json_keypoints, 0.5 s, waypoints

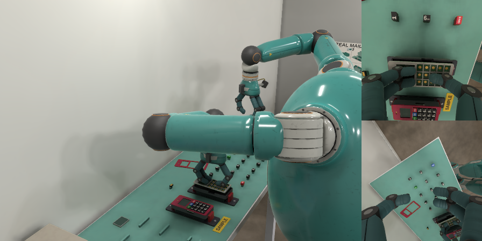R 343 -300 987, 0 1 -100, -88 47 0, 40, tips 0 -29 129, 12 28 130, -12 28 130. L 345 -2 847, 1 0 -100, -100 0 -1, 23, tips 0 21 129, 12 -19 131, -12 -19 130. Base. Camera -147 1015 1555, 48 -79 -39, -86 -51 -2
{"right": {"points": [342.3, -300.8, 1106.7, 369.2, -314.1, 986.7, 316.3, -285.6, 986.7], "thumb": [0.0, -29.1, 129.2], "index": [11.5, 28.0, 130.4], "middle": [-11.5, 28.0, 130.4]}, "left": {"points": [343.8, -1.3, 966.6, 323.4, -1.4, 846.4, 366.3, -1.6, 846.8], "thumb": [0.0, 21.4, 129.4], "index": [11.5, -18.6, 130.7], "middle": [-11.5, -18.7, 130.3]}, "base": [0.0, 0.0, 0.000]}

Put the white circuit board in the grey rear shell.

{"right": {"points": [342.5, -300.7, 1106.6, 369.5, -314.2, 986.6, 316.4, -285.6, 986.6], "thumb": [0.0, -29.2, 129.2], "index": [11.5, 28.3, 130.5], "middle": [-11.5, 28.3, 130.5]}, "left": {"points": [342.4, -1.1, 962.7, 328.0, -1.0, 842.7, 356.2, -1.3, 842.7], "thumb": [0.0, 16.9, 127.9], "index": [11.5, -15.5, 128.8], "middle": [-11.5, -16.4, 129.4]}}
